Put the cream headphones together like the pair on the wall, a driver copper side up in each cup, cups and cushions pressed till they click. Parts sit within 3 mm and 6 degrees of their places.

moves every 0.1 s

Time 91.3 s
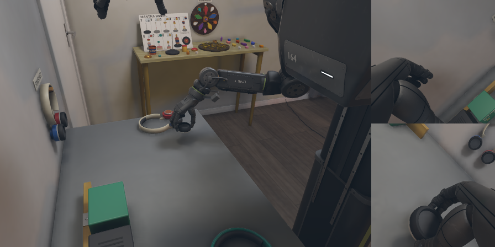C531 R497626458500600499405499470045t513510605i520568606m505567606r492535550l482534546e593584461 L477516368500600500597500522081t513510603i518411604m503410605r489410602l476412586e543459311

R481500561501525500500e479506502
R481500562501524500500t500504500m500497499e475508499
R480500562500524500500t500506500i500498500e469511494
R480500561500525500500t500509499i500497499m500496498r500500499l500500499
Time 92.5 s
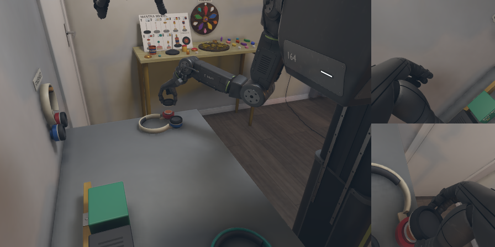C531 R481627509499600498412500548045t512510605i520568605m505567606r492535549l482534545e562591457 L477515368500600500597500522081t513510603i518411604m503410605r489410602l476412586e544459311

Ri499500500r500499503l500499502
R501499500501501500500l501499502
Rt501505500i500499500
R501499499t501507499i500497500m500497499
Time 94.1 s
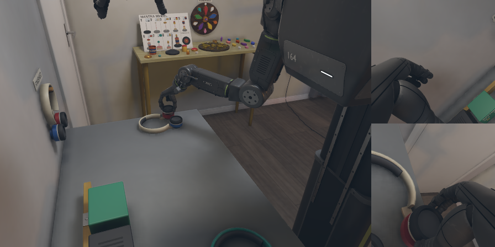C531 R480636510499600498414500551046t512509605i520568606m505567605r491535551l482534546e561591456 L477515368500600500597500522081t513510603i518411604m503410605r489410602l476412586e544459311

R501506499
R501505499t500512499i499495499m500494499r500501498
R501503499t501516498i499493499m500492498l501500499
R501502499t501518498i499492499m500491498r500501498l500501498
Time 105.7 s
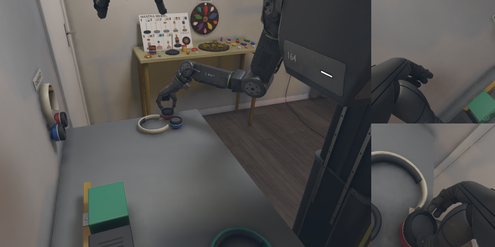C531 R479634508499600499400499507033t513517604i520563605m505563605r492533555l482533550e565587468 L477515368500600500597500522081t513510603i518411604m503410605r489410602l476412586e544459311

R501500499i500500501
R501502499t500501500i500499500m500499500
R501505499t500507499i500496499m500496499r500501499l500501499
R501507499t500501500i500499500m500499500r501500500l500501500
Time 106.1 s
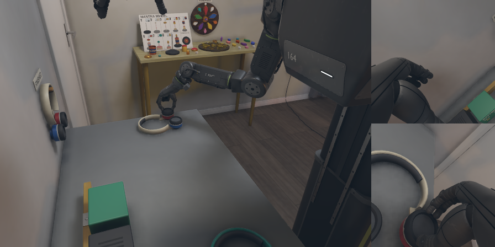C531 R479634508499600499400499507032t513517604i520560605m505562605r491534555l482533550e564587468 L477515368500600500597500522081t513510603i518411604m503410605r489410602l476412586e544459311

R501509499t500506499i500497499m500497499r501500499l500501499
R501511500t500507499r500500498l501500498
R501513500
R501514500m500498500r500500498
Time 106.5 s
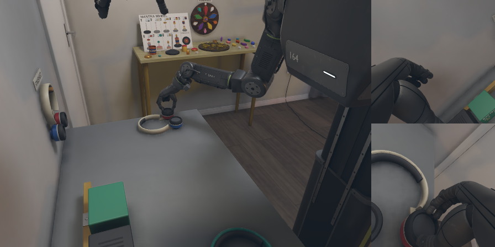C531 R479635508499600499400499507031t513516604i520560604m505560604r492534553l482533548e564586468 L478515367500600500597500522081t513510603i518411604m503410605r489410602l476412586e543459311

R501515500r500501498l500500498
R501516500
Rl500501499
hold
Rr500500499
hold
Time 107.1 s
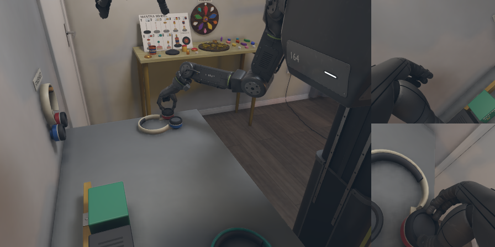C531 R479635508499600499400499507030t512517604i520560604m505559604r492535551l482534546e563586468 L478515367500600500597500522081t513510603i518411604m503410605r489410602l476412586e543459311

hold
R500499501
R501496500
R500490500
R501484499t500496501i500502501m500503501r500499504l500499504
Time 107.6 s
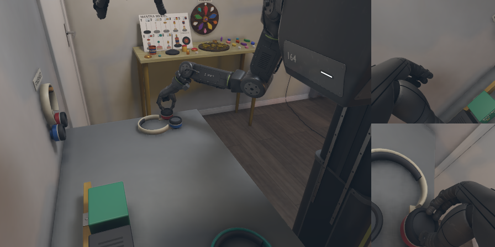C531 R479634508500600499400500507023t513523603i520559604m505559604r492534551l482534546e564587468 L477516368500600500597500523081t513510603i518411604m503410605r489410602l476412586e543459311

R503484498i500503501
R503489498l500499502
Rl500500501
Rr500500501
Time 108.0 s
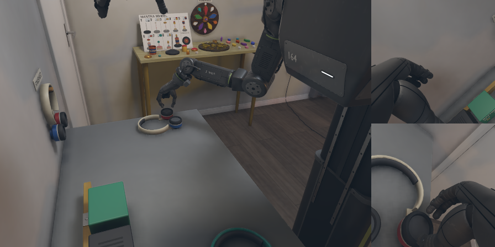C531 R480630508499600499400499507031t512518604i520561605m505561605r492533555l482533550e565586468 L478515368500600500597500522081t513510603i518411604m503410605r489410602l476412586e544459311

hold
R501498500500499500500t500496500i500504500m500504500
R502491499500497500500t500491500i500509500m500509500
R503483499500494500500t500485500i500514500m500514500 L503499498
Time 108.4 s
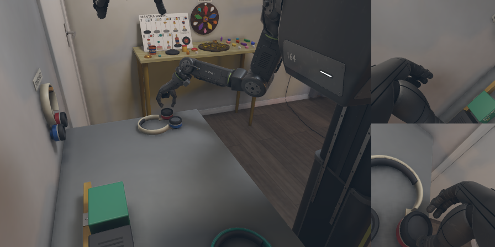C531 R479630508499600499400499506038t512514604i520565605m505565605r492533555l482533550e565586469 L477515368500600500597500522081t513510603i518411604m503410605r489410602l476412586e544459311

R507473499500490500500t500482500i500517500m500517500
R515467499500488500500t500483500i500514500m500516500e515490518
R528464498500486501500e534482526
R540467497500486501500i500505500e547476529
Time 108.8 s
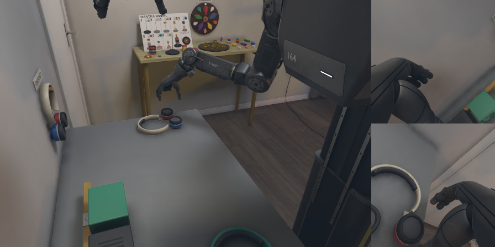C531 R484620508499600499400499493076t512494605i520583605m505584605r492533555l482533550e570583474 L477515368500600500597500522081t513510603i518411604m503410605r489410602l476412586e544459311

R544474496500486500500i500503500e549473527
R540482496500486500500e542472523
R530490497499488500500e531476518
R521494498499490500500e520481513
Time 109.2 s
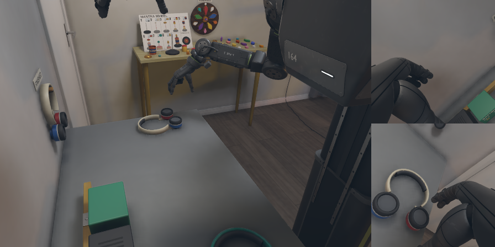C531 R497613507499600500403499478080t512493604i520586605m505585605r492533555l482533550e586574482 L478515368500600500597500522081t513510603i518411604m503410605r489410602l476412586e544459311

Re510490508 L500500499
hold
hold
hold
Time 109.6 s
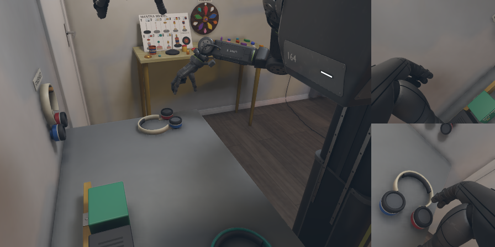C531 R499612507499600499404499473080t512493604i520586605m505585605r492533555l482533550e588572484 L477515368500600500597500522081t513510603i518411604m503410605r489410602l476412586e544459311

hold
hold
hold
hold
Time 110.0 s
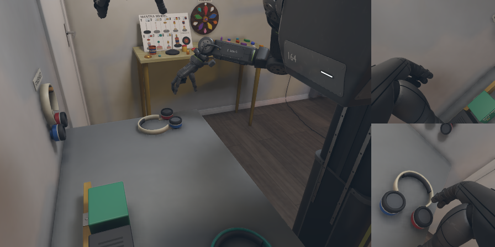C531 R499612507499600499404499473080t512493604i520586605m505585605r492533555l482533550e588572484 L477515368500600500597500522081t513510603i518411604m503410605r489410602l476412586e544459311

hold
hold
hold
hold
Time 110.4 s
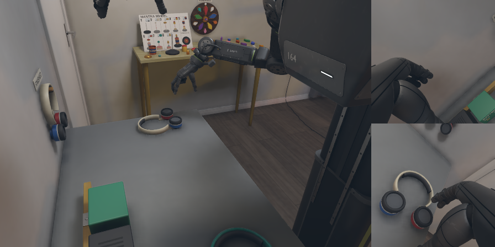C531 R499612507499600499404499473080t512493604i520586605m505585605r492533555l482533550e588572484 L477515368500600500597500522081t513510603i518411604m503410605r489410602l476412586e544459311

done
